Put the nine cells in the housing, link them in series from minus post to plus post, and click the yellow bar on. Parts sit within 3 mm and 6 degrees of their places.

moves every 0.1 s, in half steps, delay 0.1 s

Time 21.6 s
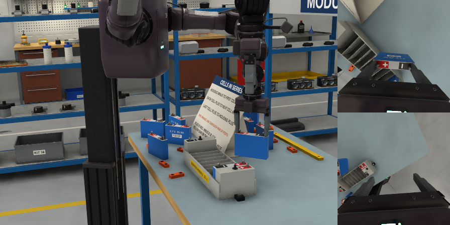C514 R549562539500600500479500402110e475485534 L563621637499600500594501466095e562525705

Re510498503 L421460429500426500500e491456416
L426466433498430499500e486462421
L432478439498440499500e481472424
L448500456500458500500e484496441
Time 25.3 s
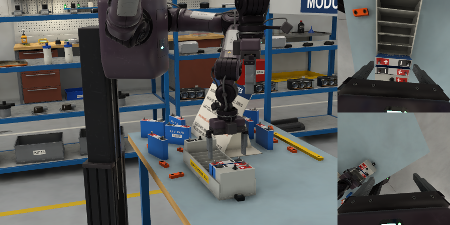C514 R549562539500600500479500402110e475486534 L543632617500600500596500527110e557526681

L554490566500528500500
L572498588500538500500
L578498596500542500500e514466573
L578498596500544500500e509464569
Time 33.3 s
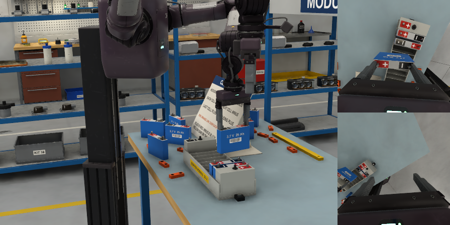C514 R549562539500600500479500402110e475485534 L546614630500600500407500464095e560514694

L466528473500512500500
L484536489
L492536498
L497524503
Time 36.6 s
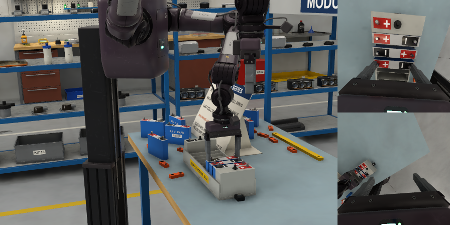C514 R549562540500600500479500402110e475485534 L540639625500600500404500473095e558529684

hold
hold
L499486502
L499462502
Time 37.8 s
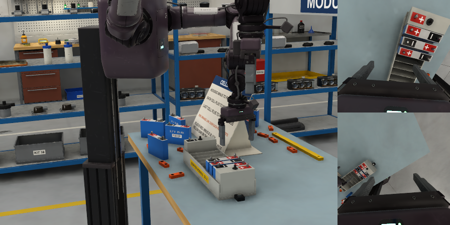C514 R549562540500600500479500402110e475485534 L559630643499600500413499451110e562522709

L584498583500466500500e496488565
L584498583501466498500
L584498585501468498500
L581500586500468500500
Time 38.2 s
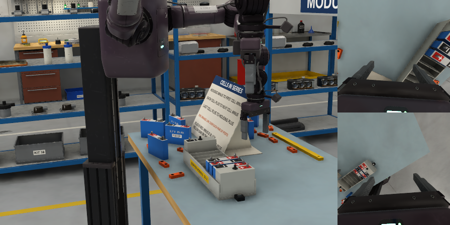C514 R549562539500600500479500402110e475485534 L580630663500600500431500428110e560520723

L575500593500466500500
L565500600500466500500
L547498610500468500500
L527498616501468498500
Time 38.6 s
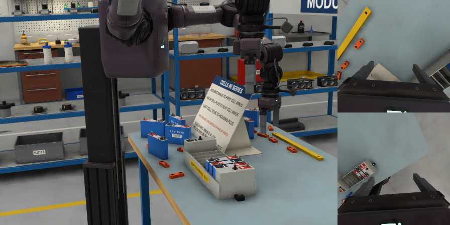C514 R549562540500600500479500402110e475485534 L594630682499600499449499414110e557520736

L505498618501466498500
L489498618500466500500e460492572
L479498617500468500500e451502575
L472500617502468501500e444516577
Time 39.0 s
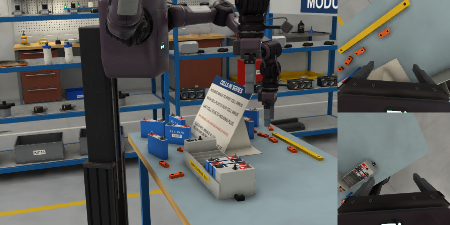C514 R549562540500600500479500402110e475485533 L594630711500600499475499403110e546520754

L470500618502468501500e439514566
L472498617500468500500e440502557
L473498615500466500500
L471500614500466500500
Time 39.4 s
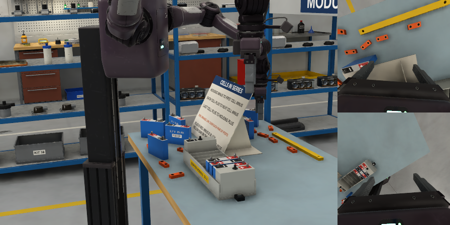C514 R549562540500600500479500402110e475485534 L589630734500600499497499400110e532522768

L473498609500468500500
L475498601500472500500
L480498584502476501500
L484500562502482501500
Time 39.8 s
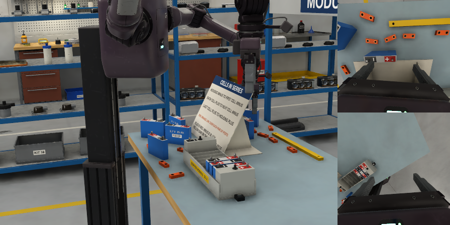C514 R549562540500600500479500402110e475485534 L583630758500600499520499402110e520523775

L489498536500490500500
L494498515500496500500
L497498503
hold
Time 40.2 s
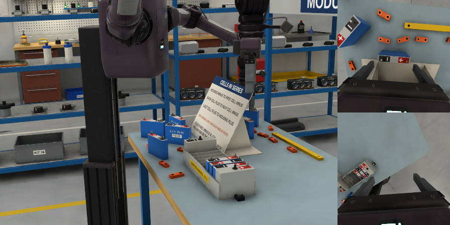C514 R549562540500600500479500402110e475485534 L582630765500600499527499404110e518524776

hold
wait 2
L497496497
L497496495
hold
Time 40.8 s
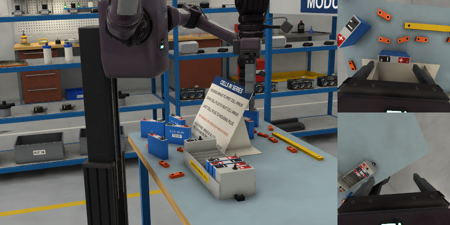C514 R549562540500600500479500402110e475485534 L581630764500600499527499404110e518524776

L497498497
hold
hold
L496520499
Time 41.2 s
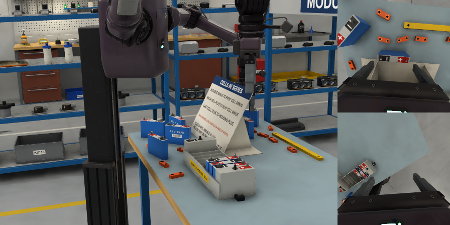C514 R549562540500600500479500402110e475485534 L581630764500600499527499404110e518524776

L496544499
L496548499502498499500
L498540499
L498526499
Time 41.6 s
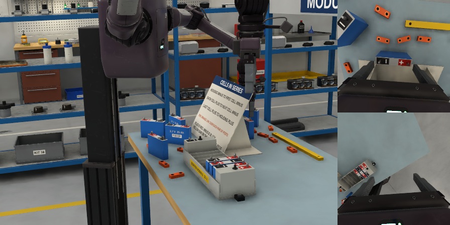C514 R549562540500600500479500402110e475485534 L581639764500600500528500404110e522526774

L496510499
hold
L498498499
hold
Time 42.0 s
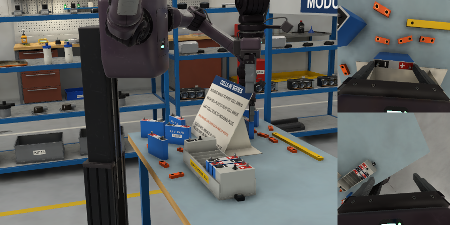C514 R549562540500600500479500402110e475485534 L581641764500600500528500404110e522526774

L499498498500500500460
L498498499500500500460
L498498499500500500460
hold
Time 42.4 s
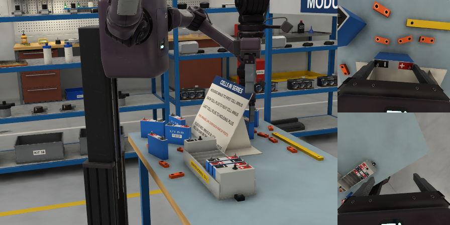C514 R549562540500600500479500402110e475485534 L581641764500600500528500404106e523526774

L496498499500500500460
L496498499500500500460
L496498499500500500490
L496498499500500500490
L496498499500500500490
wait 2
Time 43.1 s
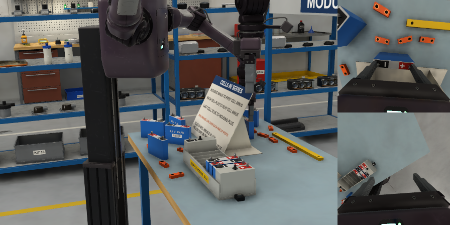C514 R549562540500600500479500402110e475485534 L581641764500600500528500404095e522526774

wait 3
L499468489500502500500
L505440474500506500500
L520440437501516498500
L527456402500528500500
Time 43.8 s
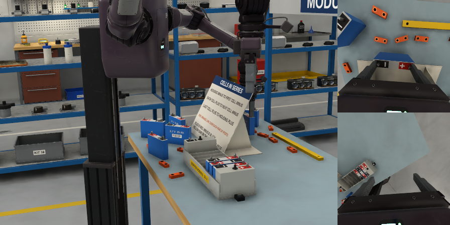C514 R549561541500600500479500402110e475485534 L584633755500600501519501402095e522524774

L533468380500534500500
L538476378498534499500
L535480381498532499500
Re506500502 L532478384501534498500e570492439
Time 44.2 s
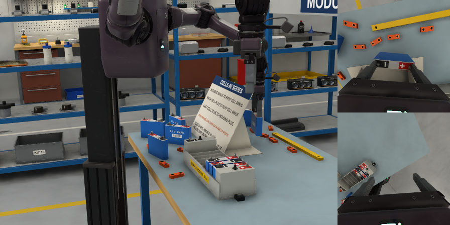C514 R549562540500600500479500402110e475485534 L592628728500600500493500400095e535523765

L529480386501534498500e570488433
L530478384498534499500
L528480383498534499500
L525480380501532498500
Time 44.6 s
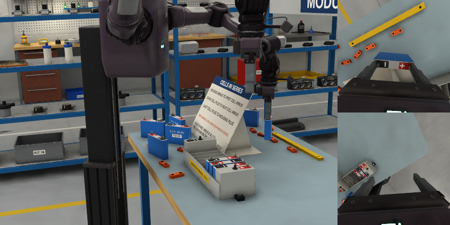C514 R549562540500600500479500402110e475485533 L598625706500600500470500405095e549522750

L510478380501532498500
L490476383500534500500
Re509498505 L468476387498534499500e529488427
L447476395498532499500
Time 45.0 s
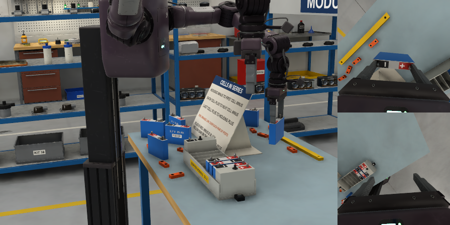C514 R549562540500600500479500402110e475485533 L598622679500600500447500415095e557520734

L427476408500532500500
L414478417500534500500
L407480427498534499500
L401480434498534499500
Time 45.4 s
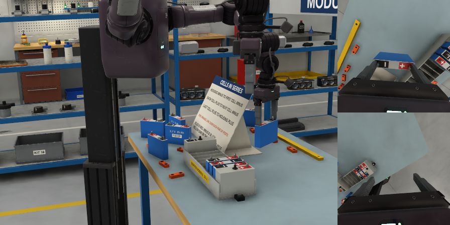C514 R549562540500600500479500402110e475485534 L580618660501600500427501432095e560518725

L398482437499534502500
L396482436499532502500
L396482436500532500500e507490433
L399482437500534500500
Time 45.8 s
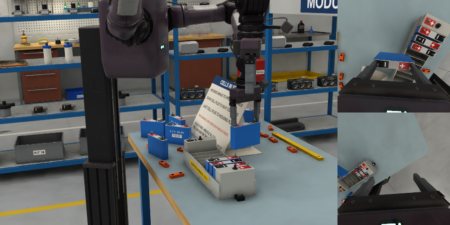C514 R549562540500600500479500402110e475485534 L557615645501600500412501453095e562517713

L406488443500530500500
L418498451500526500500
L439514466499518502500
L462528481499508502500
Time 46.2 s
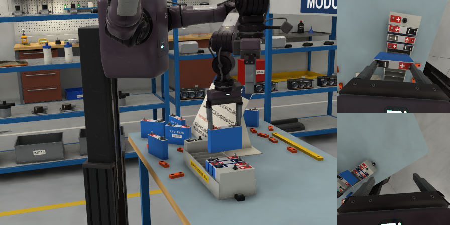C514 R549562539500600500479500402110e475485534 L540615634501600500404501471095e561519698

L481538492
L492538498498500499500
L495524503
L497506503
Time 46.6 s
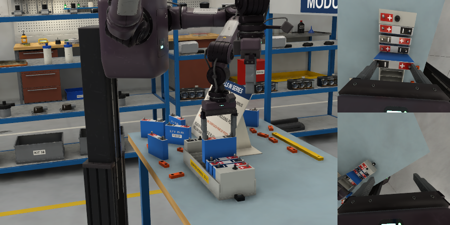C514 R549562540500600500479500402110e475485534 L537624632500600499404500472095e561524695

hold
hold
hold
hold
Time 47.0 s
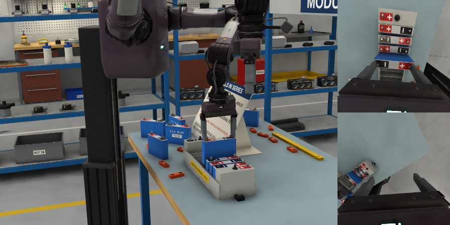C514 R549562540500600500479500402110e475485534 L537624632500600499404500472095e561524695

hold
hold
L499496504
L498496506
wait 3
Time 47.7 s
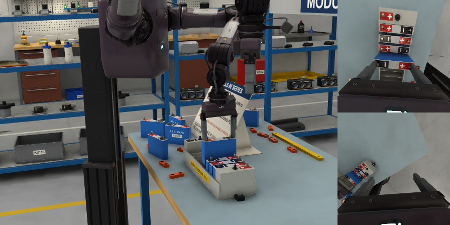C514 R549562540500600500479500402110e475485534 L537624633500600499404500472095e561524695

L499502504
L500508506
L500514506500502500500
L499518502
L498524501500500500500
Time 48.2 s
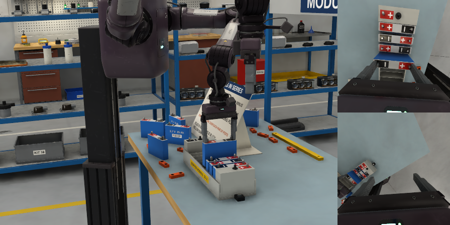C514 R549562540500600500479500402110e475485534 L538627633500600499404500472095e561526695

L497530503
L497536503
L499536504
L499530504
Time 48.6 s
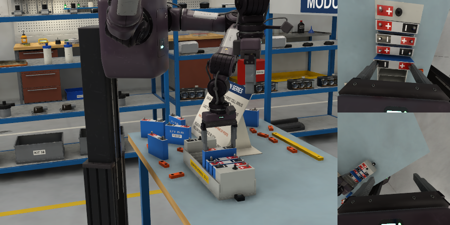C514 R549562539500600500479500402110e475485534 L538636633500600500404500472095e560531694

L497518503
L497506503
hold
hold
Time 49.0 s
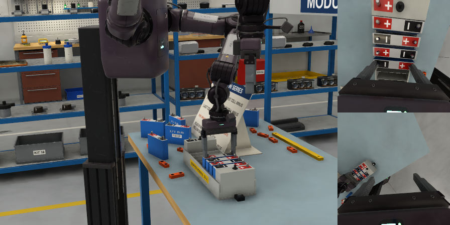C514 R549562539500600500479500402110e475485534 L538639633500600499404500472095e560533693

L499500504500500500515
hold
hold
hold
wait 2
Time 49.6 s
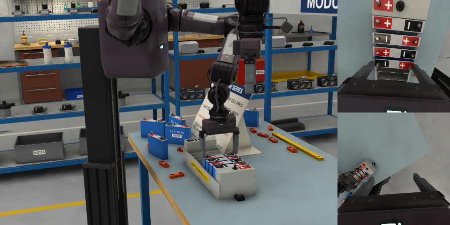C514 R549562540500600500479500402110e475485534 L538640633500600500404500472110e560533693

L498486501
L498462501502500501500
L504452507502498501500
L512460516500494500500
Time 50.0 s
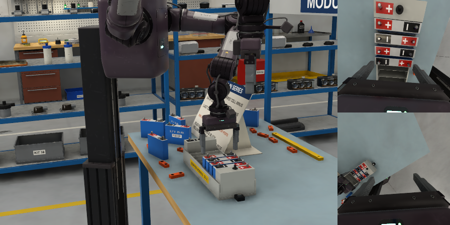C514 R549562539500600500479500402110e475485534 L538633633500600500404500471110e561530695

L536474533500486500500e506476535
L567490557500472500500
L589498572500462500500
L595500580500460500500
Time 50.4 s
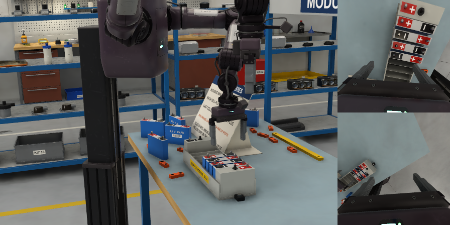C514 R549562539500600500479500402110e475485534 L552630644500600500412500453110e562526708

L595498580500458500500
L595498580500458500500
L596498578500458500500
L598498579500458500500
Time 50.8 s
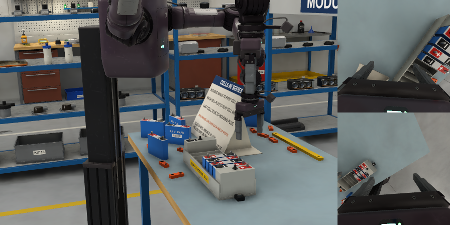C514 R549562540500600500479500402110e475485534 L574630661499600500431500428110e560524725

L594500584500458500500
L586500590501458498500
L573498600501458498500e488496540
L557498610500458500500e483494545
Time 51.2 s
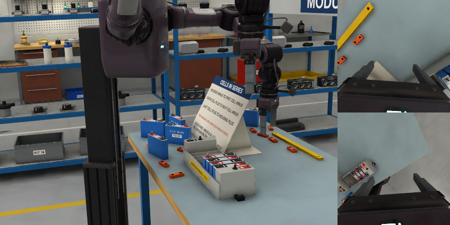C514 R549562540500600500479500402110e475485534 L593630681499600500458500409110e557524735

L536498619500458500500
L516498623501458498500
L501500625501458498500
L490498626500458500500
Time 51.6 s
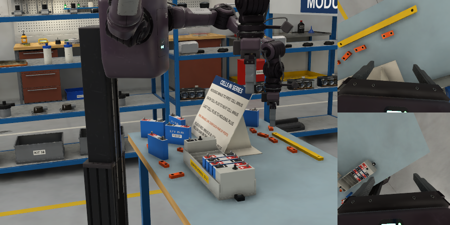C514 R549562540500600500479500402110e475485534 L598630712500600500494500400110e549524750

L486498625500458500500
L488498626500458500500
L488500626502460501500
L487500623502460501500e463498535
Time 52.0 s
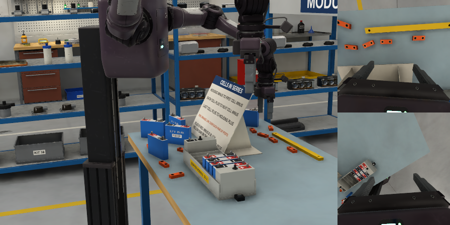C514 R549562540500600500479500402110e475485534 L596630740499600500525500403110e537525764

L485500623500458500500e462498531
L487498623501458498500e467502528
L486498625502458501500e477504516
L488496626500458500500e485504510
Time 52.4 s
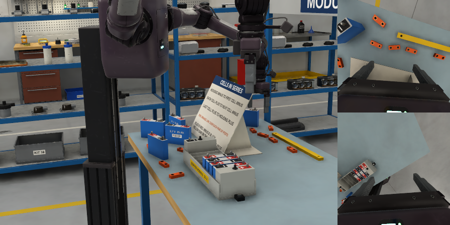C514 R549561540500600500479500402110e475485534 L593630767499600500555500417110e529524770

L486498625500458500500
L487498623502458501500
L486498619502460501500
L489498609501462498500
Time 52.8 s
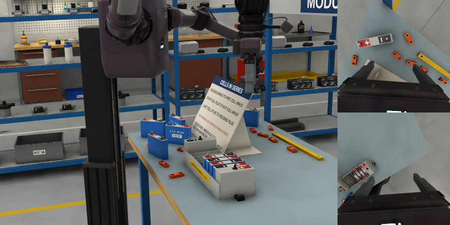C514 R549562540500600500479500402110e475485534 L591630792499600499576500435110e528526771

L490498591501468498500
L491496566502478501500
L495496540502486501500
L497496518
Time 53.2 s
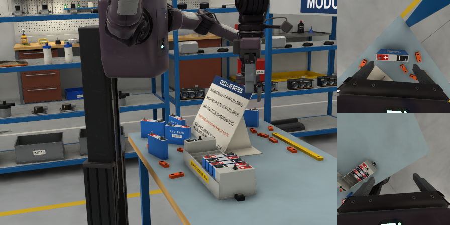C514 R549562540500600500479500402110e475485534 L590630808499600499587500451110e533531766

hold
hold
L494498498
hold
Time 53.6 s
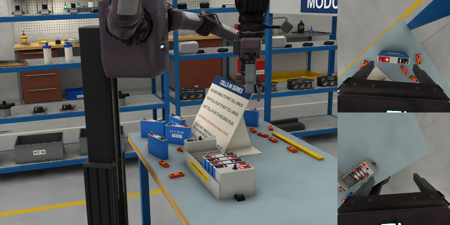C514 R549562540500600500479500402110e475485534 L590630808500600499587500451110e534531766

hold
hold
hold
L496496493
hold
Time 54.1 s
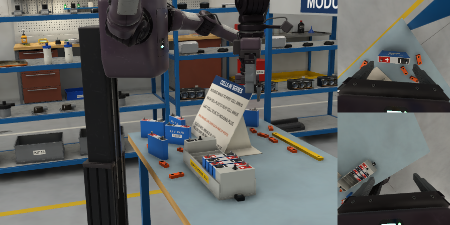C514 R549562540500600500479500402110e475485534 L590630808499600499587500451110e533531766

L495496494
hold
hold
hold
L495520496
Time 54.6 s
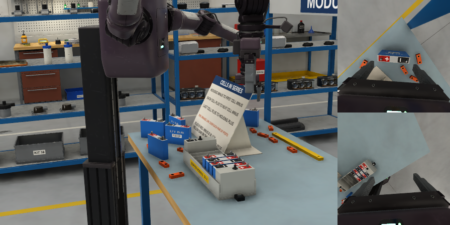C514 R549562540500600500479500402110e475485534 L589630808499600499587500451110e533531767

L495542496501498498500
L495546496
L497538497
L497524497
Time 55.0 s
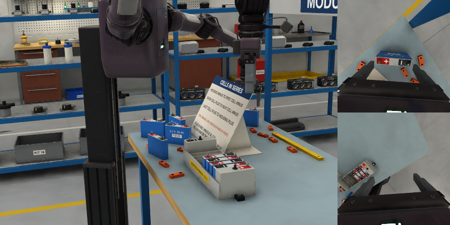C514 R549562540500600500479500402110e475485534 L589639807500600499588500452110e535536764

L497510497
hold
hold
L496496499502500501460
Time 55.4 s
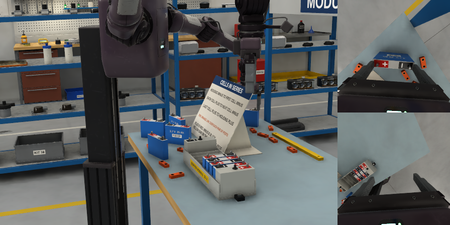C514 R549562540500600500479500402110e475485534 L589642807500600500588500452110e535538763

L496498499502500501460
L497498497500500500460
hold
hold
